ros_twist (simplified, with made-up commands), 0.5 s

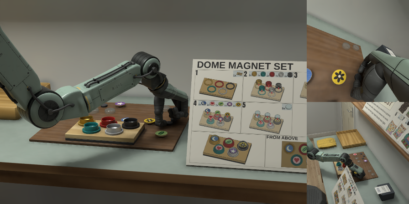R 627 -361 9, 0 0 -100, 89 -45 0, 14, tips 22 33 129, 23 79 130, 8 52 89, -13 49 79. Base. Camera -882 -771 622, 90 28 -32, 28 -96 -3

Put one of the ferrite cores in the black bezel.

twist: {linear: {x: 0.000, y: 0.000, z: -0.006}, angular: {x: 0.00, y: 0.00, z: 0.00}}
gripper: {position: 0.009}
thumb: {thumb_x: 0.000, thumb_y: 0.000, thumb_z: 0.000}
index: {index_x: 0.002, index_y: -0.005, index_z: -0.001}
middle: {middle_x: 0.000, middle_y: 0.000, middle_z: 0.000}
ring: {ring_x: 0.000, ring_y: 0.000, ring_z: 0.000}
cmd_vel: {linear: {x: 0.000, y: 0.000}, angular: {z: 0.000}}
